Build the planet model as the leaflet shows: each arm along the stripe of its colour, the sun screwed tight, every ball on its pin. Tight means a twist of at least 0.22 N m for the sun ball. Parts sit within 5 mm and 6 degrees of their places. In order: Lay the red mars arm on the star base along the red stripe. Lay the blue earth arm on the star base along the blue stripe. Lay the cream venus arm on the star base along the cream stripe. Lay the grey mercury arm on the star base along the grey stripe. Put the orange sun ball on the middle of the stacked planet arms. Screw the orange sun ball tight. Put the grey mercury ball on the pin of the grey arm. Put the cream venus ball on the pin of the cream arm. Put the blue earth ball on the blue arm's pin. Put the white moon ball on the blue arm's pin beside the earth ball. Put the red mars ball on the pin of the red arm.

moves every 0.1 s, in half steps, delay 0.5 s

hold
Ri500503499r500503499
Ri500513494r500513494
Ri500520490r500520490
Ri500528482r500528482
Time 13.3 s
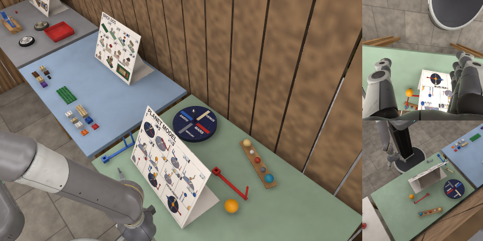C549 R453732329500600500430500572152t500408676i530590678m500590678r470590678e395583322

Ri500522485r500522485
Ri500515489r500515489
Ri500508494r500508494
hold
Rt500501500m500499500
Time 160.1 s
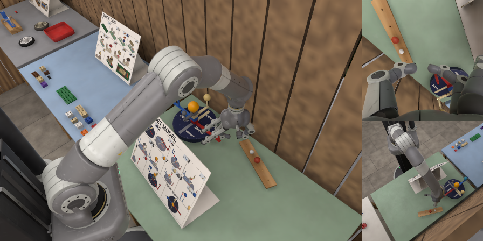C549 R540747433498600500400498502023t500475658i530624657m500522660r470625657e493612379

R509534514
R502520506
R500508502
hold
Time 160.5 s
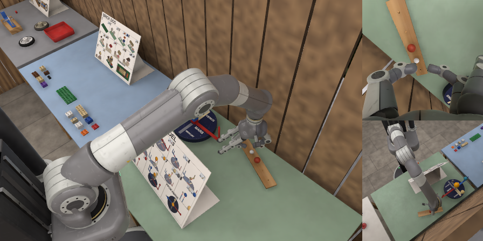C549 R555760436498600500400498501023t500475658i530624657m500522660r470625657e500632384

R500500500
hold
hold
hold
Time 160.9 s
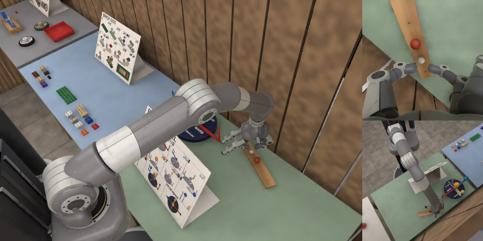C549 R556767439499600500400499501023t500475658i530624657m500522660r470625657e501637385

hold
R500510500
R502520500
R502528502
R502528502
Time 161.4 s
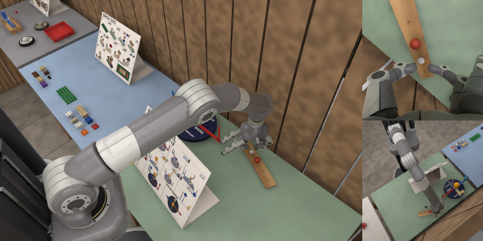C549 R556767439499600500400499501023t500475658i530624657m500522660r470625657e501637385

R500526500
R500516500
R498508498
hold
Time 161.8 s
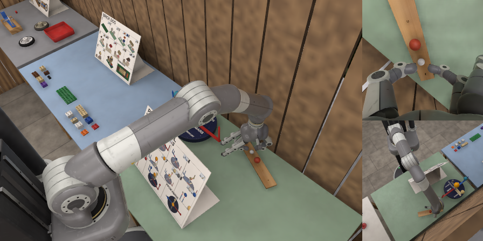C549 R557771439499600500400499501023t500475658i530624657m500522660r470625657e501640386

R500500500
hold
Rt500504500m500496500
Rt500505500m500495500
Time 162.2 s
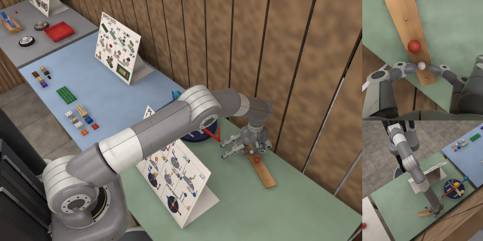C549 R557775439499600500400499501023t500475658i530624657m500522660r470625657e501644387

Rm500495500
Rt500504500m500495500
Rt500498500m500495500
Rm500495500
Rt500500499i500499501m500498498r500499501
Rt500504498i500494505m500497497r500493506
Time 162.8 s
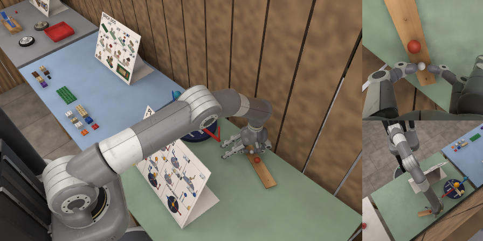C549 R557775439499600500400499501017t500479658i530624657m500519660r470625657e501644387

Ri500493506m500498498
Rt500505499i500493506m500497499r500492506
Ri500492506r500492506
Rt500503499i500492506r500492506
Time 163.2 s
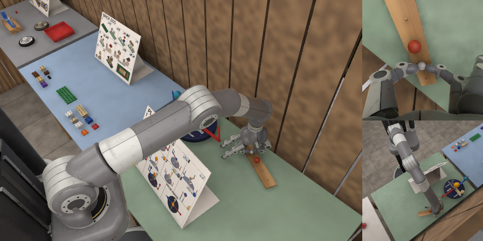C549 R557775439499600500400499501013t500478658i530624657m500514661r470625657e501643387

R500500500i500492505r500492505
Ri500493505r500492505
R500492500i500494504r500493504
R500484500i500494503m500496498r500493504
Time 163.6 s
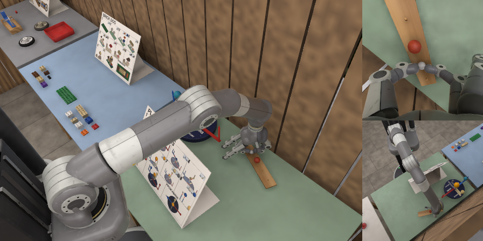C549 R557775439499600500400499501011t500480657i530618663m500514659r470617664e501643387

R498474498t500503499i500497501m500495498r500494503
R494466492i500498501
R487446475500498500500i500496502
R473428463500496500500
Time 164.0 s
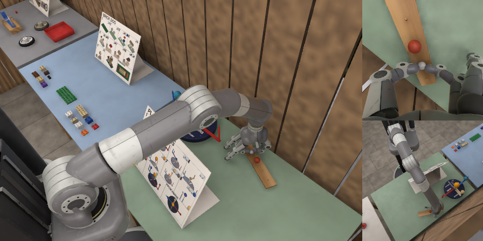C549 R557775439499600500400499501011t500481658i530609669m500515660r470607670e501643386

R455414468500492502500
R439414486498490502500
R427422519498488502500
R420430551498486502500
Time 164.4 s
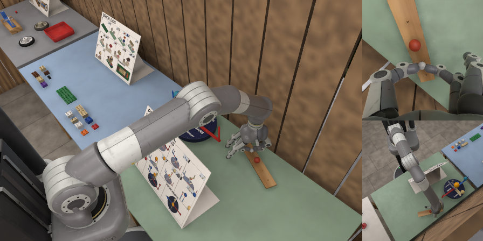C549 R556768438499600500400499501010t500481658i530604672m500514660r470601673e501634384

R417438567498486502500
R419446573498486502500e453462536
R421450577500486502500
R423452581500486502500
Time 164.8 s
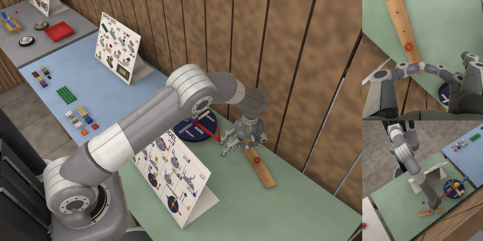C549 R545750433500600500400500495010t500481658i530600674m500514660r470600673e494613379

R425456583500486500500
R425458585500486500500
R423462583500486502500
R423464585500486500500
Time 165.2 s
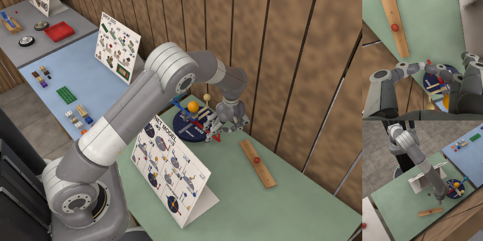C549 R527737448500600500401500484010t500481658i530600674m500514660r470600673e483604386

R423470587500488500500
R422478589500488500500
R422488591500488500500
R422498591500488500500
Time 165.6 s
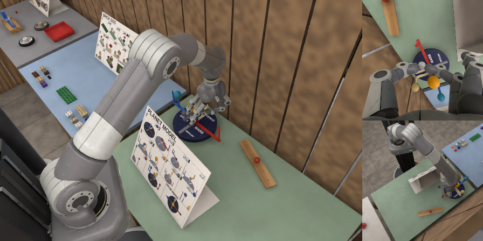C549 R510727466499600500404499474010t500481658i530600674m500514660r470600673e475602394

R426516589500490500500
R428532589500492500500
R435546586502494500500
R441552580502496500500
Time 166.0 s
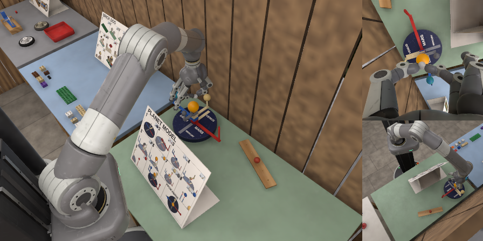C549 R493721485499600499407499464010t500481658i530600674m500514660r470600673e467605405

R456552560502496500500
R472546539
R489534518
R498522504
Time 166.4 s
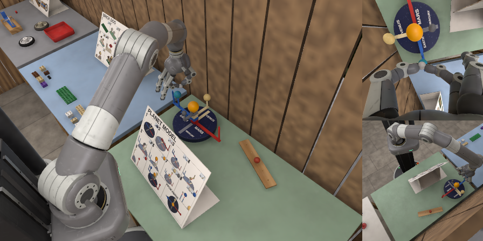C549 R477726506499600499409499458010t500481658i530600674m500514660r470600673e459620419

R502510500
hold
hold
hold
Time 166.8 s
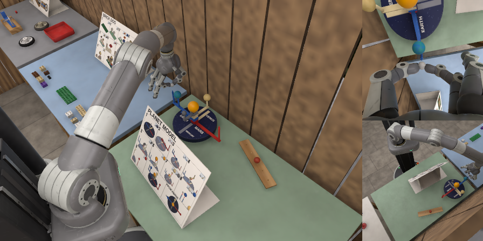C549 R468737517499600499410498456010t500481658i530600674m500514660r470600673e454633427

hold
hold
hold
R500508500
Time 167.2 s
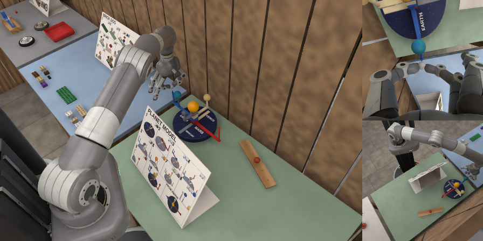C549 R468739518499600499410499456010t500481658i530600674m500514660r470600673e454634427

R500516500
R500518500
R500516500
R500514500
R500512500
R500508500
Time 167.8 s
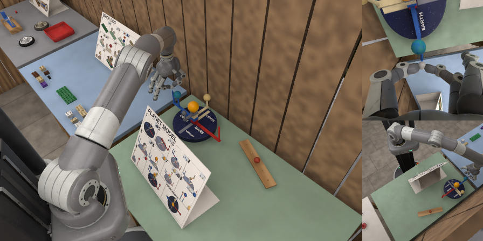C549 R468741518499600499410499456010t500481658i530600674m500514660r470600673e454635427

R500506500
hold
hold
R500500498
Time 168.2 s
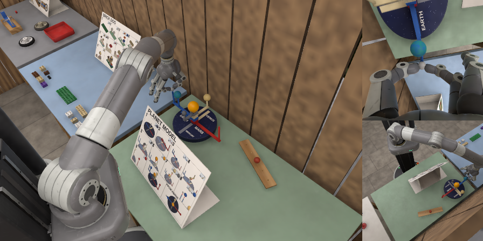C549 R468744518499600499410499456010t500481658i530600674m500514660r470600673e454637428

hold
hold
R500504500
R500508500
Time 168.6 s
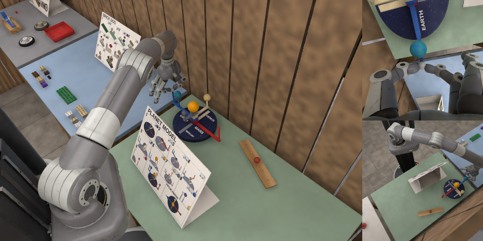C549 R468745518499600500410499456010t500481658i530600674m500514660r470600673e454638428

hold
hold
hold
R500500500500498500500m500497499
Rt500501500m500499500
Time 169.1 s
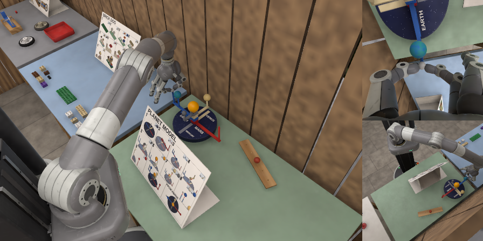C549 R468745518499600500410499456010t500481658i530600674m500514660r470600673e454638428

R500500498500498500500t500499500m500501500
Rt500497500m500502500
R500500500t500496500m500504500
Rt500495500m500505500
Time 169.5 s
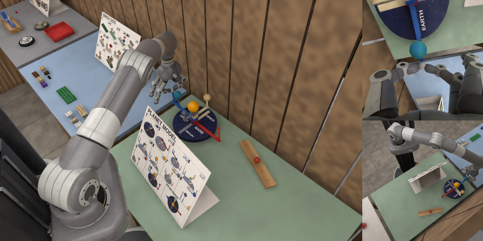C549 R468746518499600500410499456010t500481658i530600674m500514660r470600673e454638428

Ri500512493m500506500r500512493
Rt500498500i500516490r500518489
Ri500516490r500519487
R500498500t500498500i500514490m500503500r500513490
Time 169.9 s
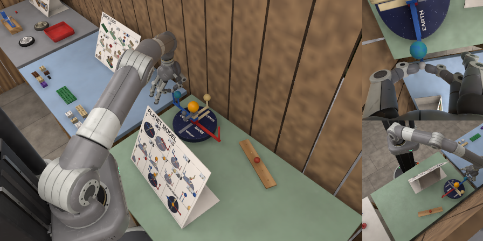C549 R468746518499600500411499454013t500479658i530600674m500516660r470600673e454638428

R500486500t500496500i500510492m500504500r500508494
R502470496r500505496
R515456481
R532448461500504500500i500504496
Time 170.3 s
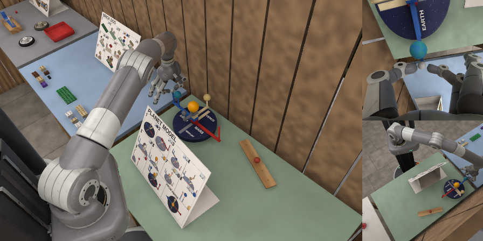C549 R468746518499600499411499454023t500476658i530612667m500521660r470613666e454638428

R551452436500508500500
R563460418500510500500
R572464411500510500500
R572466411498510502500
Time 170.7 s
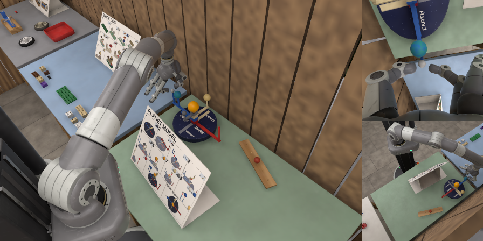C549 R468741517499600500411499454029t500473658i530621660m500525660r470624658e455633426

R572472411498512502500
R576478411498512500500
R578486409498512500500
R578496411498512500500e526472451
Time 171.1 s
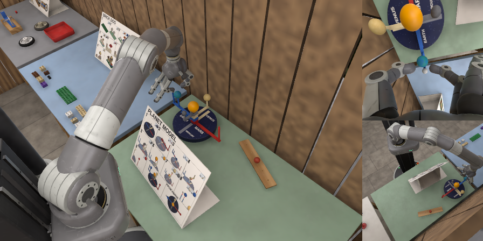C549 R480732502500600500408500460031t500472658i530621660m500526660r470624657e464615414

R577510413498512500500e526482455
R577520415498512502500e532494457
R577532415500514502500
R577540419500514500500
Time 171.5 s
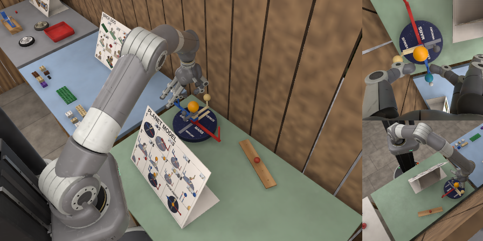C549 R497726482500600500405500468031t500472658i530621660m500526660r470624657e472605400

R573550423498514500500
R571558427500512500500
R573562431500512500500
R573562431500514500500
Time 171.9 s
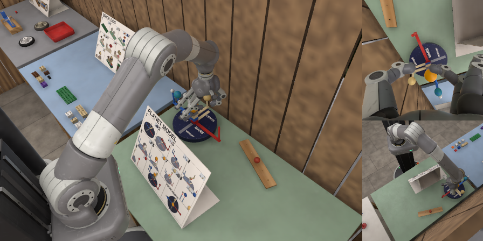C549 R514729463499600500403499477031t500472658i530621660m500526660r470624657e479603390

R575562433500514498500
R577562435500512498500
R580556441500510498500
R582550451500510498500
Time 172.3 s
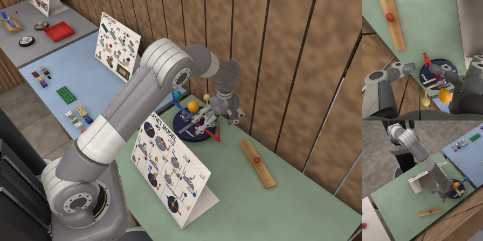C549 R530741446499600500401499487031t500472658i530621660m500526660r470624657e488609384

R567542473
R548534492500504498500
R524524503
R506518502
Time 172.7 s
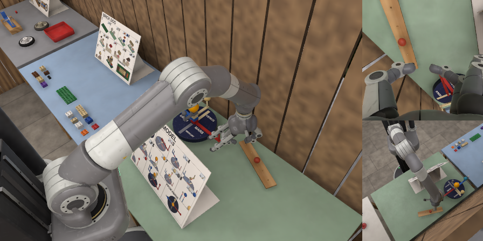C549 R547754432499600500400499497031t500472658i530621660m500526660r470624657e498621379

R500510500
hold
hold
hold
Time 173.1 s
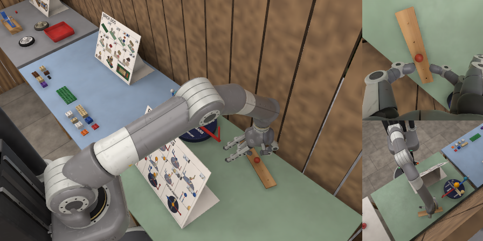C549 R560763427499600500400499501031t500472658i530621660m500526660r470624657e502630378

hold
hold
hold
R500510502
R500522502
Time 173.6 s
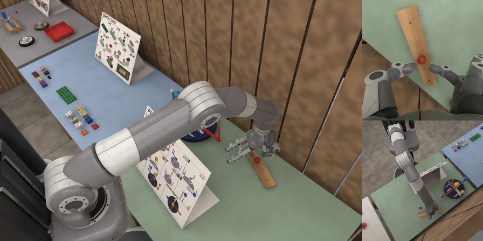C549 R561765427500600500400500501031t500472658i530621660m500526660r470624657e503633378

R500532500
R500534500
R500528500502500500500
R500520500
hold
R500502500
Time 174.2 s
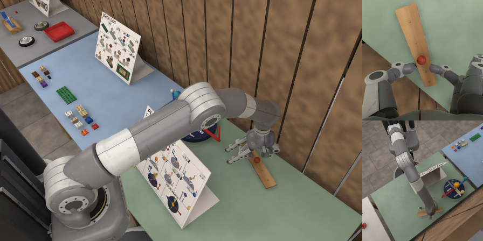C549 R561768427499600499400499501031t500472658i530621660m500526660r470624657e504636379

hold
hold
Rt500509500i500504497m500491500
Rt500502500i500503497m500498499
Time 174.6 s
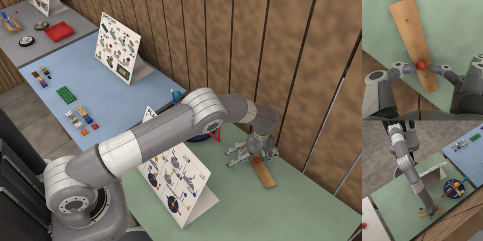C549 R561774427499600500400499501031t500472658i530621660m500526660r470624657e504640379

Rt500504499i500500499m500495498r500496503
Rt500503500i500502498m500495500r500501500
Rm500496500
Rt500498500m500496501
Rt500500499i500499501m500498499r500501500
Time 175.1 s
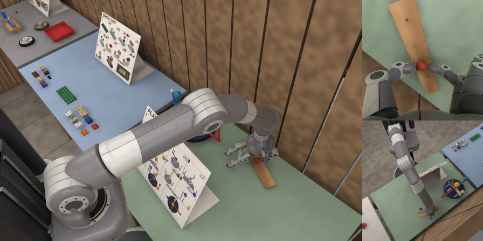C549 R561774427499600500400499501022t500476658i530623658m500521660r470624657e504640379

Rt500502498i500493506m500496497r500495504
Rt500504498m500495497r500493506
Ri500493506r500493506
Rt500505498i500492506m500494497r500492506
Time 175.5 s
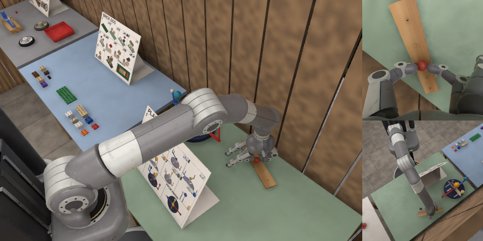C549 R561774427499600500400499501020t500476658i530625656m500519660r470624657e504639379

Ri500492506r500492506
Ri500492506r500492506
Ri500492505r500492505
Ri500492505r500492505
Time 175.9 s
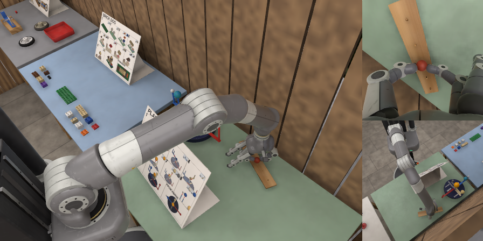C549 R561774427499600500400499501020t500476658i530619662m500519660r470619662e504640379

R498496500i500492505r500492505
R498488500i500492504r500492505
R498478502
R494470502
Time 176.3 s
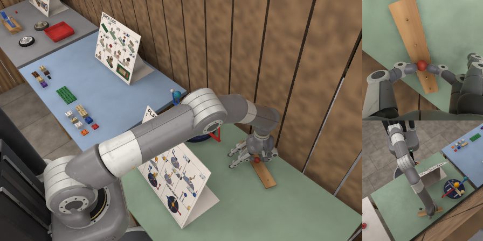C549 R561774427499600500400499501020t500476658i530610669m500519660r470610669e504640379

R478458509500496500500i500496502r500499500
R451444520500494502500
R429432531498492502500
R415428537498490500500i500498501r500498501
